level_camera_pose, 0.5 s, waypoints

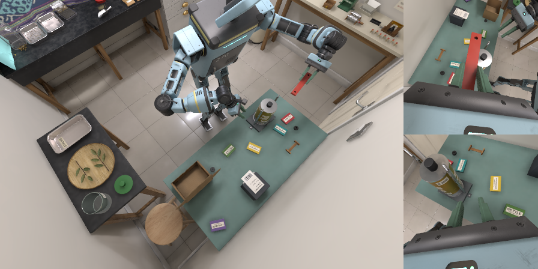R 224 947 504, 63 77 -12, -19 1 -98, 34. L 529 804 624, -45 71 -54, -76 0 65, 27. Base. Camera 1168, -2 93 37, 100 2 0
R556737376563577488481501402034 L632701406455571446424500565027 B500500500

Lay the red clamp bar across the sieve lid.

L600726407448572454433500575001
